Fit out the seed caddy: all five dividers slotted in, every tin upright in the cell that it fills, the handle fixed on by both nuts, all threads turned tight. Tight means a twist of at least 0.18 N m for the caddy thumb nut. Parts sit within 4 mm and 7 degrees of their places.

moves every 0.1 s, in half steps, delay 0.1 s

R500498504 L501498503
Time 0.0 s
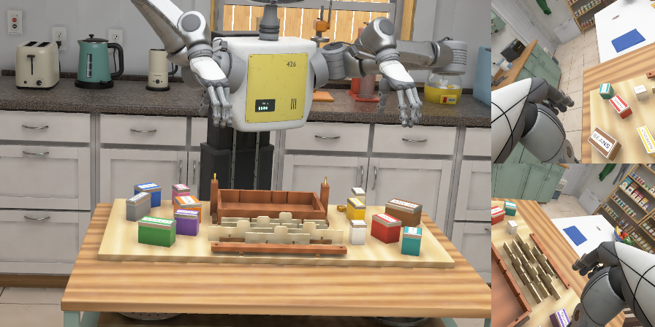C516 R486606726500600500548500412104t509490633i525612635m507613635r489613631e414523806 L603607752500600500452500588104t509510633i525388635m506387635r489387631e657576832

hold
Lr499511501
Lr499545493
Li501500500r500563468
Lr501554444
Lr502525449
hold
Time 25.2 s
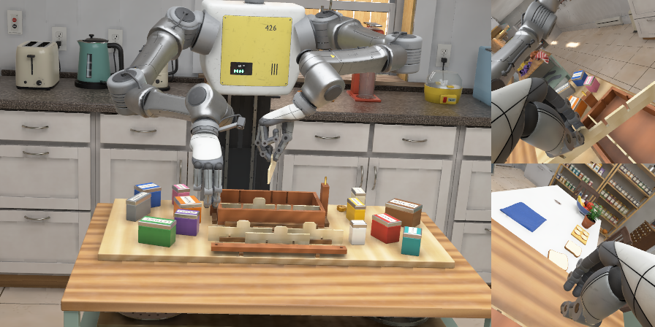C516 R488641663501600493508493401015t516535634i525566635m507566635r489543571e428600760 L524630726493600498598507480000t517458634i525442635m507443636r489453560e611567782

L492500523500538500500t501483494
L491500524500538500500t501483494
L491498524500540500500t501483493m500509495
L492498523501540498500t501483493e458502487
L491496524501540498500t501483493e458498487
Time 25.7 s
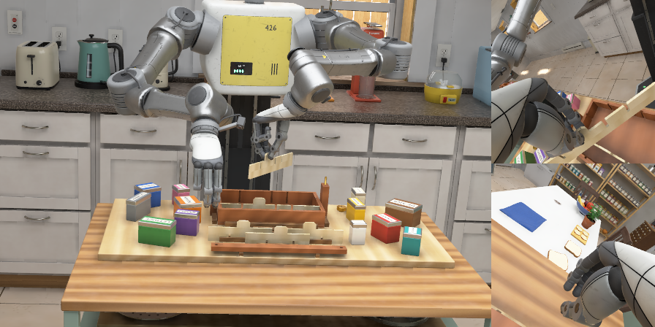C516 R488641663501600493508493401015t516535634i525566635m507566635r489543571e428599760 L521630732492600501582507444000t517458634i526442635m506444636r489453560e603571778

L491496524498540499500t500484493e459500488
L492500527500540500500t500484494e459504488
L495498526500538500500t500483494
L496500527500538500500t500483494
L495496526500540500500t500483494
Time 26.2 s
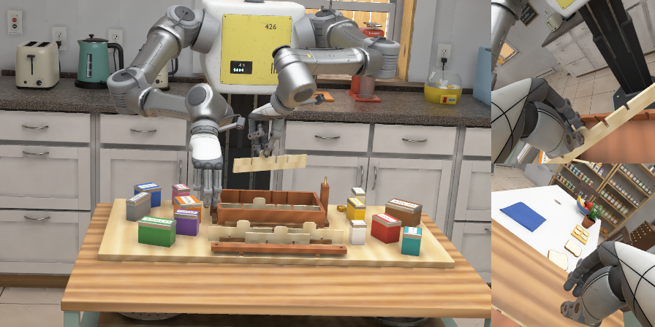C516 R488641663501600493508493401015t516535634i525566635m507566635r489543571e428599760 L519630738493600503558507419000t517458634i526442635m507444635r489453560e594571776

L494498528500540500500t500483494
L496498529500540500500t500483494
L497504530500538500500t500483494
L498512528500538500500t500483494e466504493
L499532526499536497500t500483494
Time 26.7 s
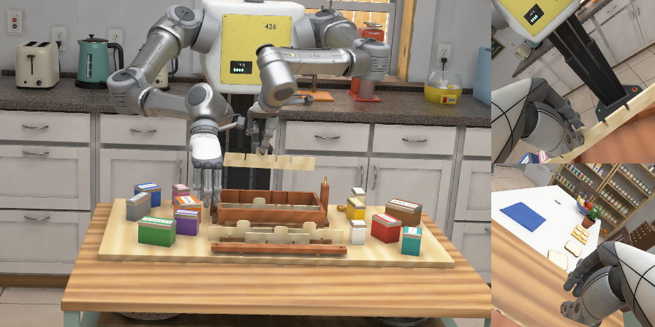C516 R488641663501600493508493401015t516535634i525566635m507566635r489543571e428599760 L517630744493600505528507404000t517458634i526442635m507444635r489453560e587572774

L499550522498530499500t500483494
L499566517500520500500t500483494
L500568509500510500500t500483494
L502554505500504500500t500483494
L502532505t500483494
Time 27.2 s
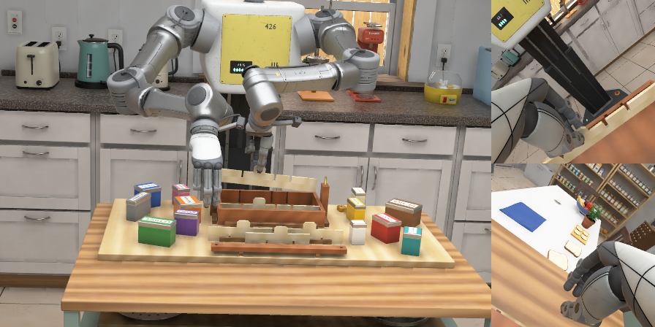C516 R488641663501600493508493401015t516535634i525566635m507566635r489543571e428599760 L517646748495600507506507400000t517458634i526442635m507444635r489453560e581579774

L503512503t500483494
Lt500483494e494498499
Lt500483494
Lt500483494
Lt500483494
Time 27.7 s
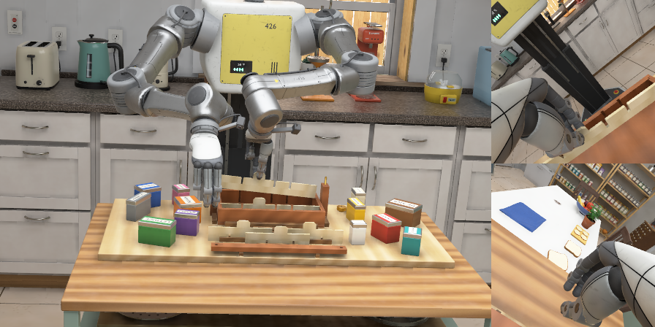C516 R488641663501600493508493401015t516535634i525566635m507566635r489543571e428599760 L517649748495600506505507400000t517458634i526442635m507444635r489453560e581581774

L501496503500504496500t500483494
L498496504502508492500t500483493m499508496
L496496505503510493500t500483493e463490494
L497498505503510493500t500483494
L501500503t500483494e472484494
L501504503t500483494e482488496
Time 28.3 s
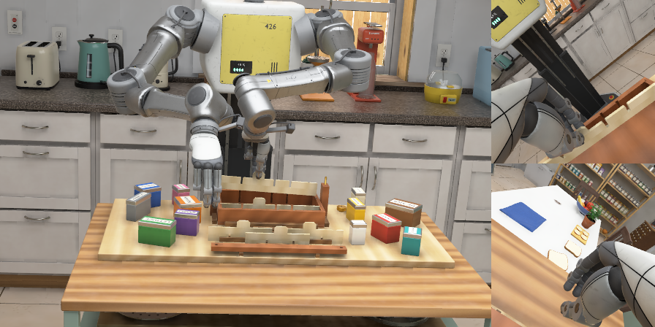C516 R488641663501600493508493401015t516535634i525566635m507566635r489543571e428599760 L517648748501600508500508400000t517458634i526442635m506443636r489453560e575579773

L502508501t500483493e486498498
L502510501t500483493
L502510505t500483493
L503510508t500484494
L504508506t500484494
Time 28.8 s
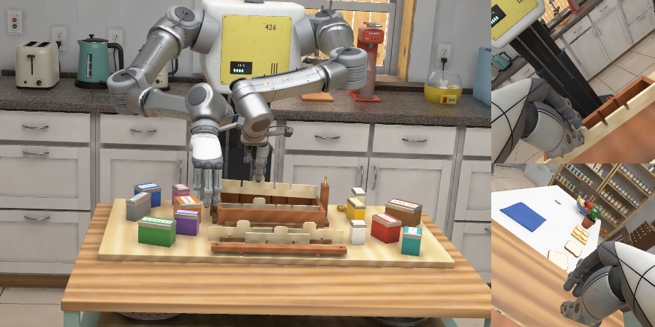C516 R488641663501600493508493401015t516535634i525566635m507566635r489543571e428599760 L516651748502600509499509400000t517458634i526442635m506443636r489453560e574578773

L504506502t500484494
L504504502t500483494
L504504502t500484494
L502504501499500497500t500484494
L499504502500500496500t500483494
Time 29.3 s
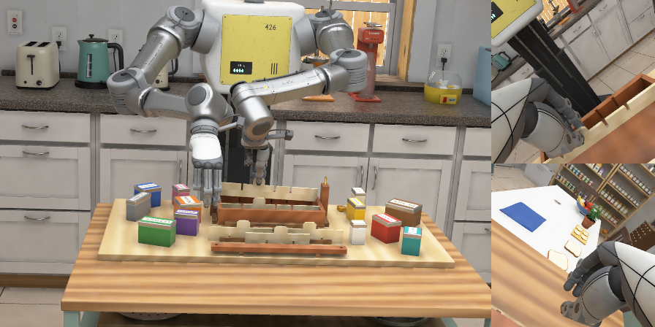C516 R488641663501600493508493401015t516535634i525566635m507566635r489543571e428599760 L517653748502600509499509400000t517458634i526442635m506443636r489453560e574580773

L498504504501500494500t500483494
L497504507501500494500t499483494
L497506505t499483494
L501506503t499483494
L504512502t499483494
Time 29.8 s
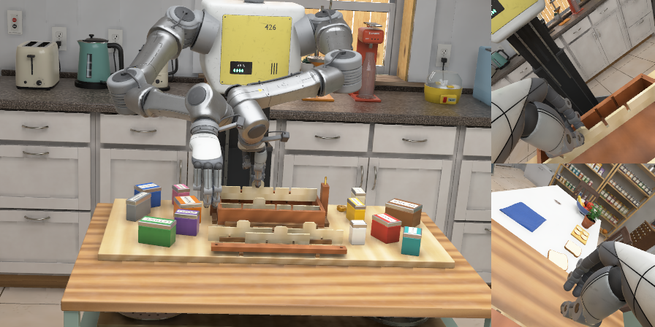C516 R488641663501600493508493401015t516535634i525566635m507566635r489543571e428599760 L516655748506599509499509400000t517458634i526442635m506443636r489453560e570581773

L503516503t499483494
L501520503t499483494
L501520503t499483493
L503516503t499483493
L503512503t499484493
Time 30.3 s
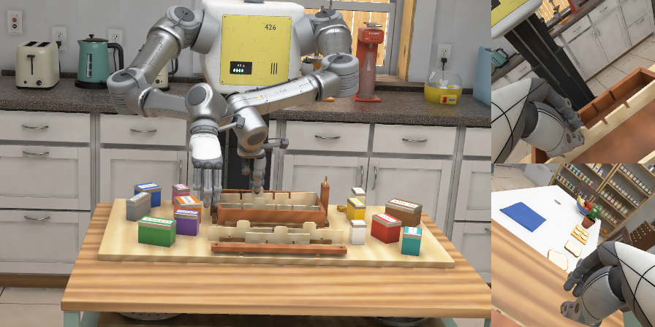C516 R488641663501600493508493401015t516535634i525566635m507566635r489543571e428599760 L516660748506599509499509400000t517458634i526442635m506443636r489453560e569584774

L503506503t499484494
Lt499484494
Lt499484494
Lt499484494
Lt499488495i498506497m500506497
Lt500496499i499502499m500502499
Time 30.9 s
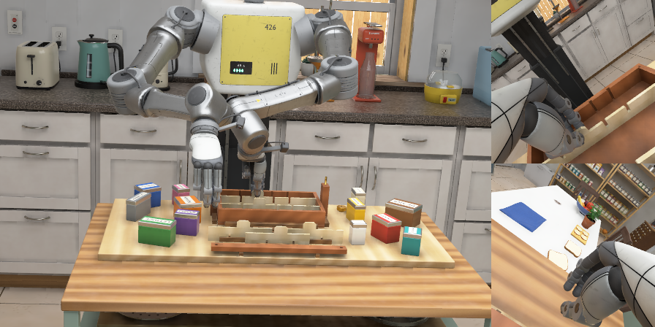C516 R488641663501600493508493401015t516535634i525566635m507566635r489543571e428599760 L516661748506599509499509400000t517458634i526442635m506444636r489453560e568585774

L501496503t500501500i500499500m500499500
hold
L503496503i500499500m500499500
L503486503t500501500i500499500m500499500
L503472503t500502500i500497500m500497500e499482497
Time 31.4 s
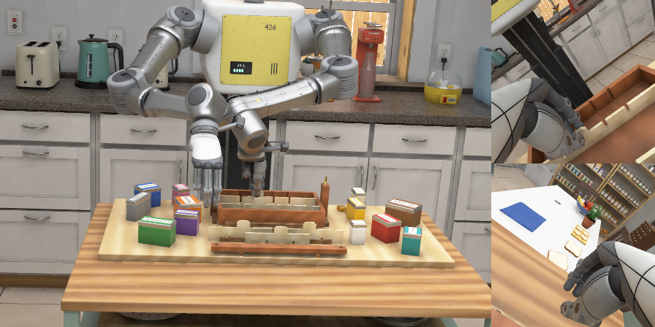C516 R488641663501600493508493401015t516535634i525566635m507566635r489543571e428599760 L516661748506599509499509400003t517460634i525441635m507442636r489453560e568585774

L503448503500498500500t499506500i500494500m500492500r500501503e505466494
L505430503500496500500r500503506e514460493
L512424499500488500500t500503500r500503507e525460494
L518430495499478502500r500502507e537464497
L526452492501468503500m500500499e542478500
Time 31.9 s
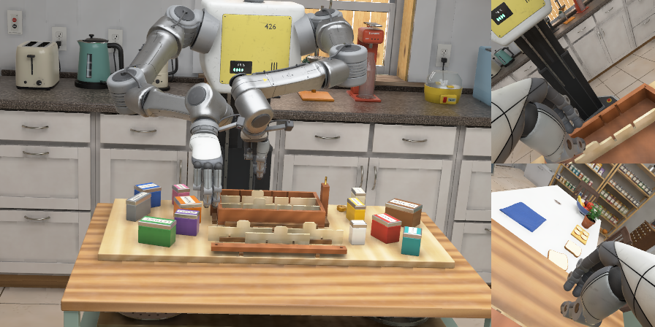C516 R488641663501600493508493401015t516535634i525566635m507566635r489543571e428599760 L518646748506599509506508401015t516465634i525434635m507434636r489456567e573576773

L531472490502462501500r500500503
L532488488500460500500r500500502
L533496486499460502500
L534500489499460502500
L533498491499460502500e550500512
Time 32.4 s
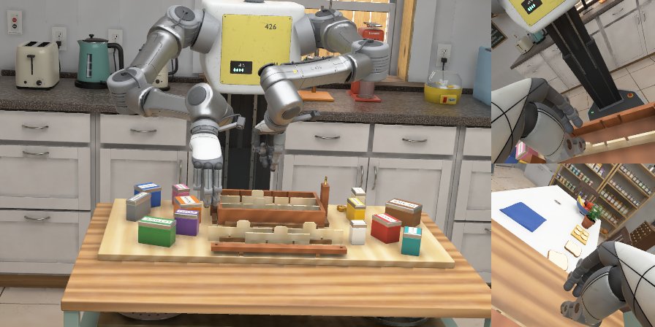C516 R488641663501600493508493401015t516535634i525566635m507566635r489543571e428599760 L524641744502600510535508407015t516465634i525434635m507434635r489457571e587572774

L532498488499460502500e547496513
L532498488499460502500
L534498489499460502500
L533498491499460502500
L533498491500460500500
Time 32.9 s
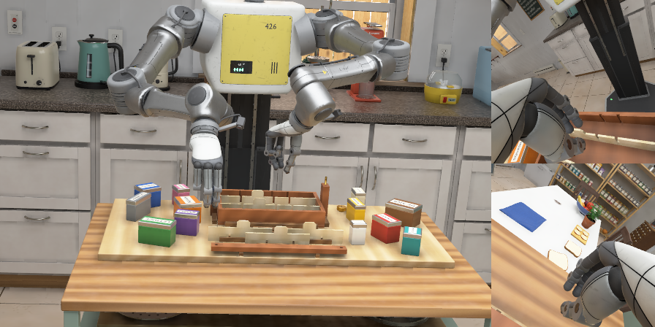C516 R488641663501600493508493401015t516535634i525566635m507566635r489543571e428599760 L533641740497600509569508428015t516465634i525434635m507434635r489457571e602572778

L532498488500460500500
L532498488499460502500e542494519
L531498490497460501500
L531498490497460501500
L531498490499460502500
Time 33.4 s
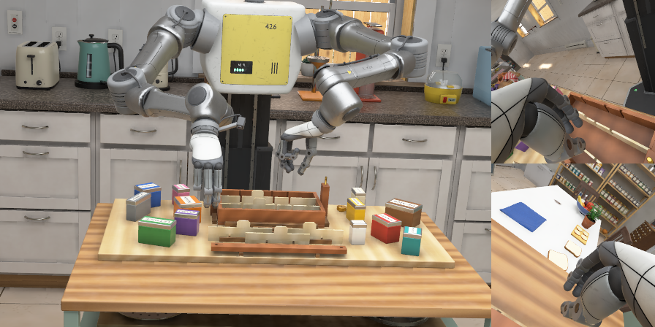C516 R488641663501600493508493401015t516535634i525566635m507566635r489543571e428599760 L541641737494600507590508458015t516465634i525434635m507434635r489457571e616570785

L531498490500460500500
L531498490498460499500e534486522
R504498506 L529498489497460501500
R509498509 L530498487497460501500
R520498514 L531498490500460500500
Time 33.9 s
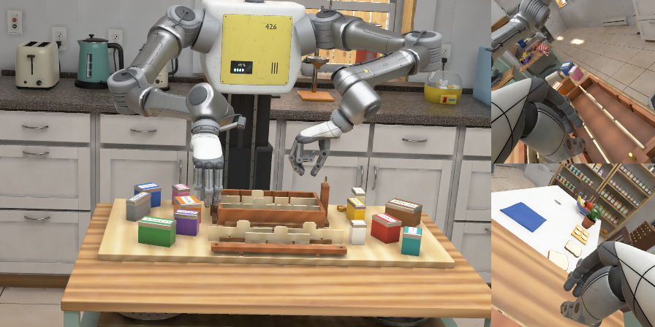C516 R489641663501600493508493401015t516535634i525566635m507566635r489543571e428599760 L549641733492600504599508493015t516465634i525434635m507434635r489457571e627566792

R531498519 L531498490498460499500
R543498526 L531498490498460499500e524478520
R549498532e520504500 L529498489498460499500e518472517
R557500535e533508495 L529498489498460499500e513468515
R561504535e539512496 L529498489498460499500e510466511
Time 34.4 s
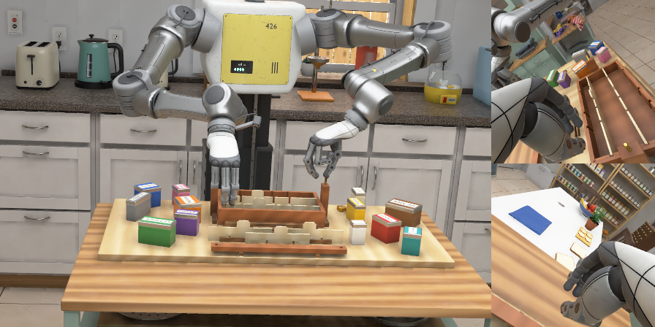C516 R499641669501600493508493401015t516535634i525566635m507566635r489543571e431600760 L557641729492600501595507529015t516465634i525434635m507434635r489457571e634560798

R563508536 L527496488498460499500e505460509
R562512537 L529498489498460499500e497452503
R560516537 L529500489498460499500e495456502
R560520537 L527498490498460499500e508490510
R562522537 L526498492500460500500
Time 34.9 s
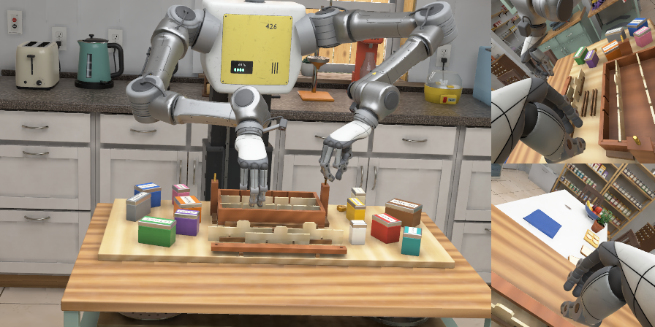C516 R515644677500600493508493401015t516535634i525566635m507566635r489543571e440604760 L565641725493600497579507561015t516465634i525434635m507434635r489457571e636548801

R562520537 L528500491500460500500
R562522537 L530500487498458499500
R560522537 L527498488498458499500
R560522537 L527498488498458499500
R558520536e550508506 L527498488498460499500
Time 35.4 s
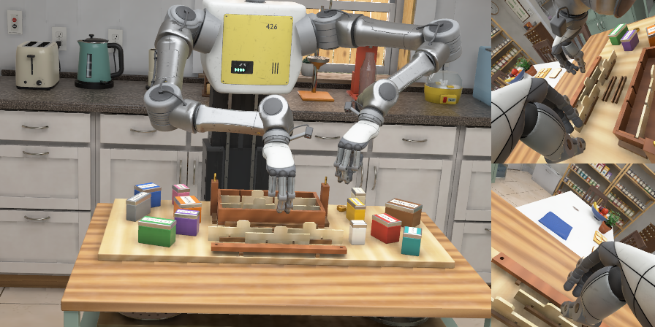C516 R532650687500600493508493401015t516535634i525566635m507566635r489543571e451609762 L573641722495600495552507585015t516465634i525434635m507434635r489457571e643560808

R557520535 L526498488498460499500
R554518531 L526498488498460499500
R545516527 L526500488498460499500
R534510522 L527500488499460497500
R519506516 L525498489501462498500e489512486
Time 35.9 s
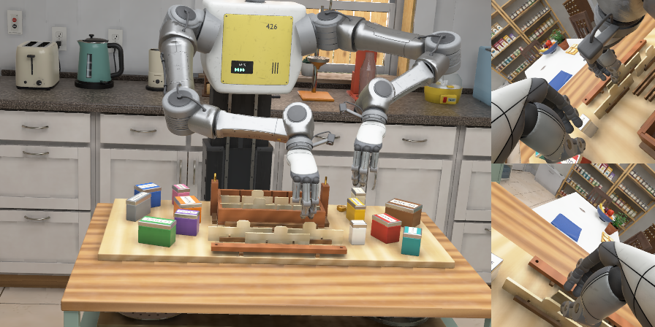C516 R546656694500600493508493401015t516535634i525566635m507566635r489543571e463612764 L580641718498600493518507598015t516465634i525434635m507434635r489457571e645569810

R511502510 L520496490501466498500e489506486
R504500506 L514496493499476497500e489506486
L508498497499484497500
hold
L499498502500498500500
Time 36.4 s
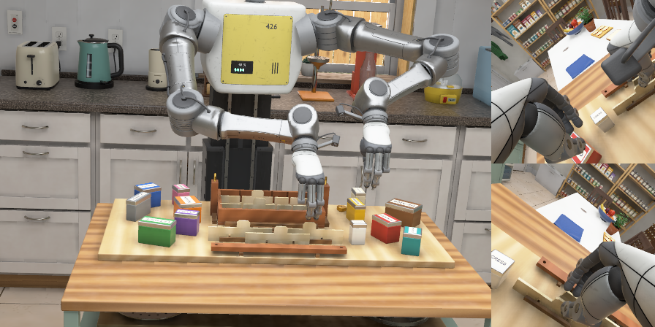C516 R549657696500600493508493401015t516535634i525566635m507566635r489543571e466613765 L585641716500600493495507600015t516465634i525434635m507434635r489457571e644571809

hold
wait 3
L495498502
R495498502 L493498501
hold
hold
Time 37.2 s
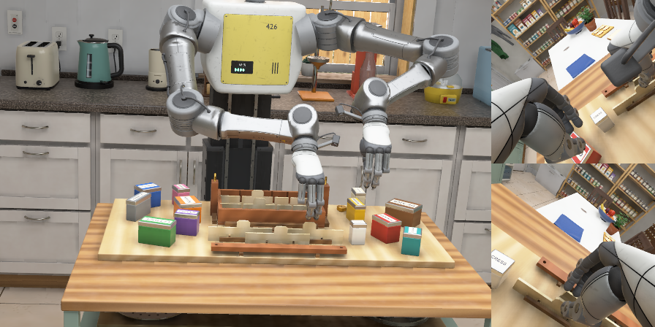C516 R548657696500600493508493401015t516535634i525566635m507566635r489543571e465613765 L585641716500600493494507600015t516465634i525434635m507434635r489457571e643571809

R497498501
hold
R497500501
R497502501500502500500
R496508500
R496516500
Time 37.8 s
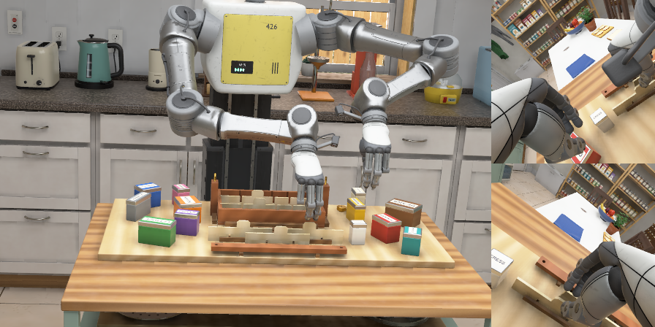C516 R548657695500600493508493401015t516535634i525566635m507566635r489543571e466613765 L585641716500600493494507600015t516465634i525434635m507434635r489457571e643571808

R497522501
R499522502
R497518503500500500500t500503500i500498500m500497500
R497512503t501505500i500496500m500496500
R497506501m500495500
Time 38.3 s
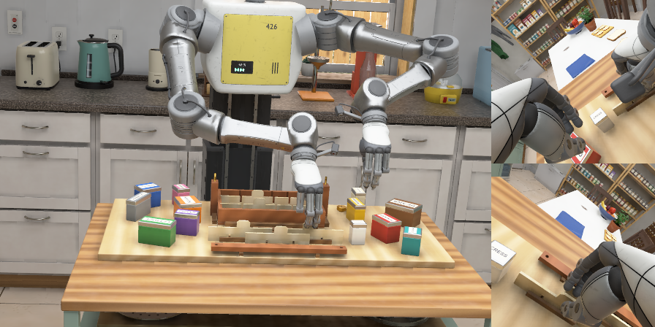C516 R548663695500600493508493401014t516535634i525565635m507565635r489543571e466615766 L585641716500600493494507600015t516465634i525434635m507434635r489457571e643571808

Rt501504500i500496500m500495500
Rt501504500i500496500m500495500
Ri500496500m500495500
Ri500495500m500498500
Rt500501500
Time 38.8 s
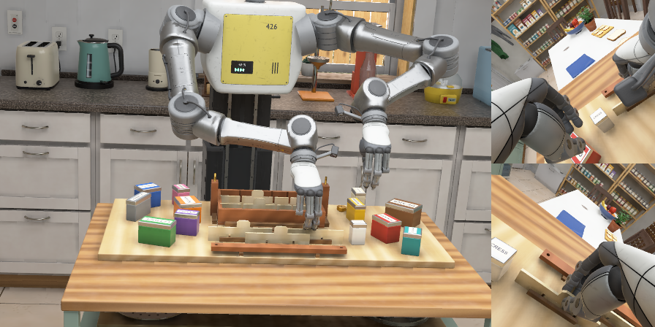C516 R548664695500600493508493401002t517541634i525559635m507558636r489543571e467616767 L585641716500600493494507600015t516465634i525434635m507434635r489457571e643571808

R497494503t501508498i499498499m500497498r500500499
R497484503t502515495i499496498m500494497r500500497
R497466503500498500500t502520492i498494496m499491495e497482488
R495442506500496500500t502518493i498492497r500500497e489472482
R488424512500490500500t502518493i498491496m499490495r500500497
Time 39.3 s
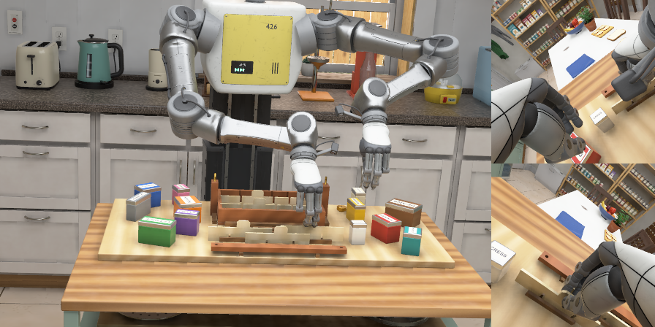C516 R548662695500600493508493401000t517542634i525558635m507558635r489543569e466614766 L585641716500600493494507600015t516465634i525434635m507434635r489457571e643571808

R481418522500482500500t501517494r500500497
R472426527502474501500t501517494i498490496r500501497
R464444534502466501500t501518494m499491496r500501497
R461464537502460501500t502518493r500501497
R459484541499460502500t502518493r500501497e424490498
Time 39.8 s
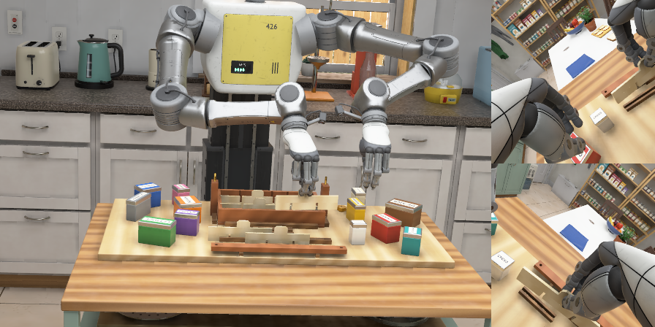C516 R543643701501600493526493404000t517543634i525558635m507557635r489544564e453609761 L585641716500600493494507600015t516465634i525434635m507434635r489457571e643571808

R459496541499460502500t501518493
R459500541502460501500t501517493r500501498
R462500540502460501500t501517493r500501499
R462500540502460501500t501518493r500501499
R461500541500460500500t501518493
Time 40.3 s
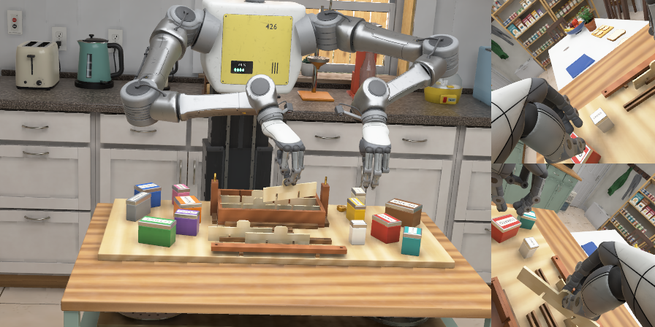C516 R533641711502600493558493419000t517543634i525559635m507557635r489546560e434607763 L585641716500600493494507600015t516465634i525434635m507434635r489457571e643571809

R461498541500460500500t501518493
R459500541500460500500t501518493
R460500539500460500500t501518493
R462500540499460502500t501518493
R462500540502460501500t501518493
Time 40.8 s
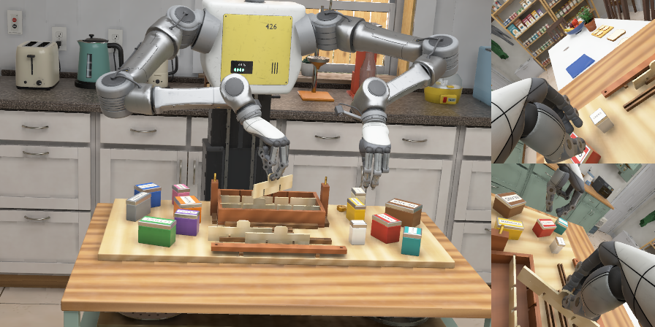C516 R524641721504600493583493445000t517543634i525558635m507557635r489546560e417603766 L585641716500600493494507600015t516465634i525434635m507434635r489457571e643571809

R462498540502460501500t501518493
R462498540500460500500t501518493
R461500541500460500500t501518493
R461502541500460500500t501518493
R465510539500462500500t501518493
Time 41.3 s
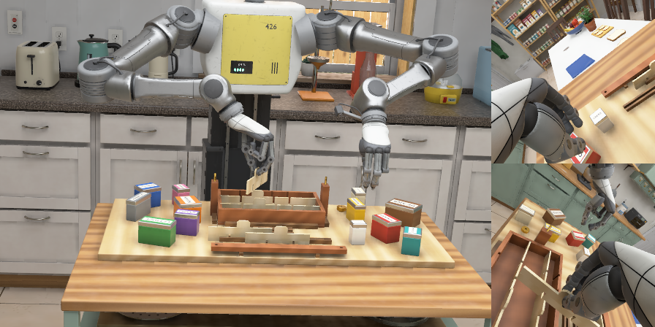C516 R515641730505600493596494474000t517543634i525558635m507557635r489546560e404594769 L585641716500600493494507600015t516465634i525434635m507434635r489457571e643571808

R468526536500464500500t501517493
R472536531500470500500t501517493 L499498502
R479532521500480500500t501517493
R488522512500488500500t501518494
R495510506t500518494e503498497
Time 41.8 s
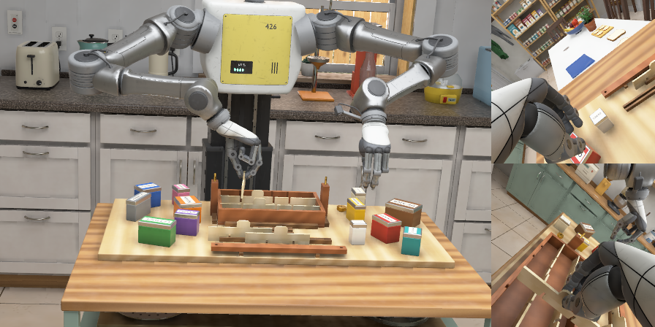C516 R507646739507600494600493505000t517543634i525558635m507557635r489546560e398590772 L585641716500600493494507600015t516465634i525434635m507434635r489457571e643571808

Rt500518494e504494495
R501498503502500501500t500518493
Rt500518493
Rt500518493
R501498503498498499500t500518493
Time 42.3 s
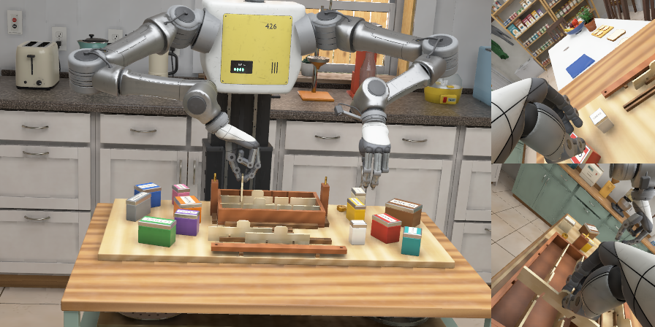C516 R506649740507600495599494508000t517543634i525558635m507557635r489546560e398590772 L585641716500600493494507600015t516465634i525434635m507434635r489457571e643571808

R501498503496490500500t500518493
R500500504496488500500t500518493
R501502503497492501500t500518493
R503506503t500518493
R503508503500498500500t500518493
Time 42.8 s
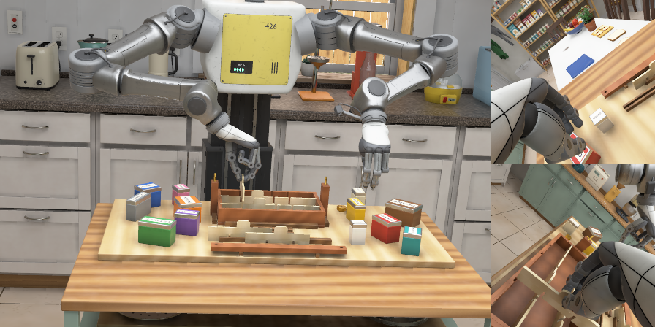C516 R506649740507600493599494514000t517543634i525558635m507557635r489546560e398589771 L585641716500600493494507600015t516465634i525434635m507434635r489457571e643571808

R501512503t500518493
R497512503t500518493
R495510502t500518493
R498508504t500518493
R500506504t500518493
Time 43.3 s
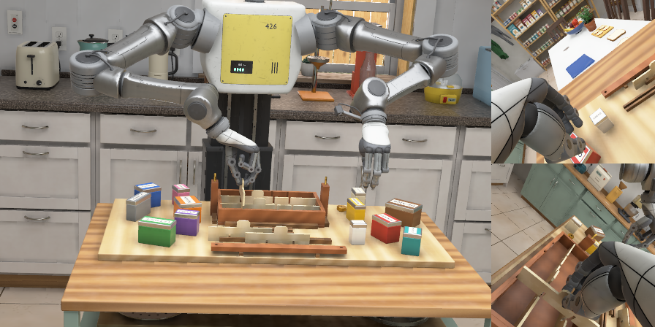C516 R506652740507600493599494515000t517543634i525558635m507557635r489546560e399591772 L585641716500600493494507600015t516465634i525434635m507434635r489457571e643571808

R502504505t500518493
R500502504502500501500t500518493
R502504501504500500500t500518493
R501504498507500499500t500518493
R497504497509500500500t500518493
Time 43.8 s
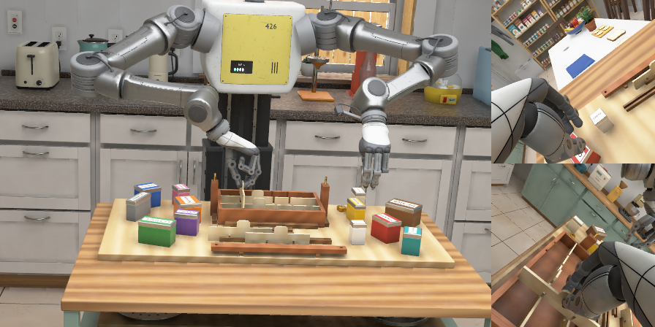C516 R506654740507600495599494515000t517543634i525558635m507557635r489546560e399592771 L585641716500600493494507600015t516465634i525434635m507434635r489457571e643571808

R497506497506500501500t499518493
R500506500t499518493
R502510501t499518493
R501514503t499518493i499491497
R501518503t499518493
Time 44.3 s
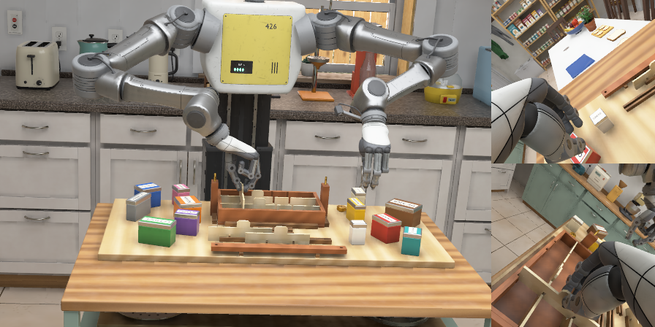C516 R506656739507600499599493515000t517543634i525558635m507557635r489546560e401592771 L585641716500600493494507600015t516465634i525434635m507434635r489457571e643571808

R499520502t499518493
R499518502t499518493
R499516502t499518493
R499510502t499518493
Rt499518493
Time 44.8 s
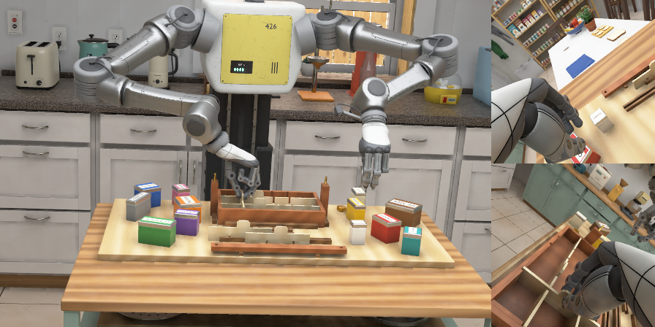C516 R506661739507600499599493515000t517543634i526558636m507557635r489546560e401595771 L585641716500600493494507600015t516465634i525434635m507434635r489457571e643571808

Rt499518493
Rt499518493
Rt499518493
Rt499510497i498495498m500495498 L497498501
Rt500501500i500499500m500499500 L492498498
R498498504t500499500i500501500m500501500 L485498495
L475498488
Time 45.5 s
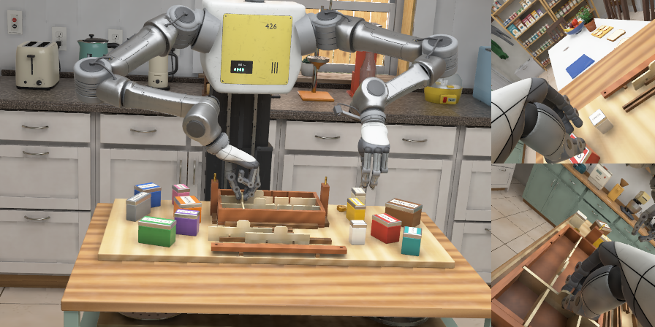C516 R506661739507600499599493515001t517541635i526559636m507558636r489546560e401596771 L584641715500600493494507600015t516465634i525434635m507434635r489457571e643571808

R499494502t500500499i500501499m500501499 L463498481
R499484502t500499500i500501500m500501500 L452500476
R499468502t499496500i500505500m500505500 L445506472
R499446502t499493500i500507500m500508500r500498505 L439510470e449514452
R496430498t500498500i500502500m500503500 L435512468
